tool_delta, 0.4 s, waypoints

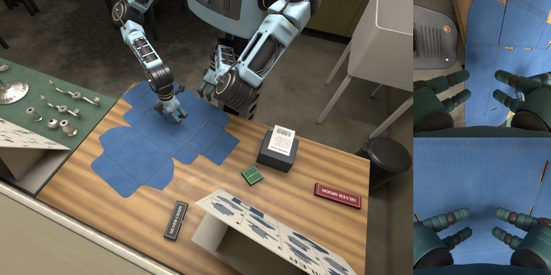R -136 753 575, 7 100 -5, 77 -9 -63, 32, tips 19 -24 109, 19 24 109, -19 24 109, -19 -24 109. L 8 732 668, -26 89 -37, -47 -45 -76, 35, tips 19 25 110, 19 -26 110, -19 -26 110, -19 26 110. Base. Camera 776, 0 84 54, 100 0 0

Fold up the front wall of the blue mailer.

R499500500500500499501t500500500i500501500m500500500r500499500 L482488495497497513501t500500500i500500500m500500500r500501501 B500500500
